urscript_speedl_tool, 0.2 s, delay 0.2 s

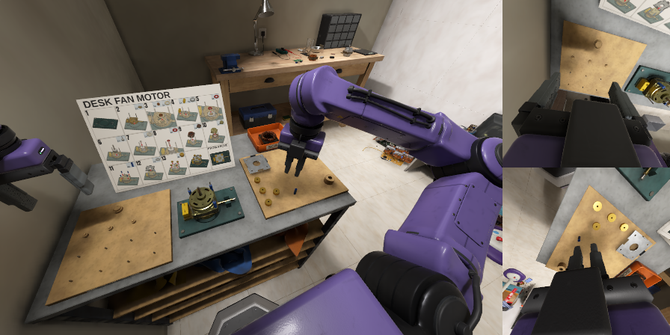R 117 338 322, -1 100 1, -90 -1 44, 18. L -415 300 209, 0 100 0, 92 0 39, 94. Base. Head -23 46. Camera 477, 0 72 70, 100 0 0

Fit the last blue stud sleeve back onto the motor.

speedl(in_tool([0.000, -0.002, 0.050, 0.00, 0.00, 0.00]), a=5) # right
rq_move(207) # right
speedl(in_tool([0.000, 0.000, 0.000, 0.00, 0.00, 0.00]), a=5) # left
rq_move(0) # left
set_base([0.000, 0.000, 0.00])
set_head([0.00, 0.00])
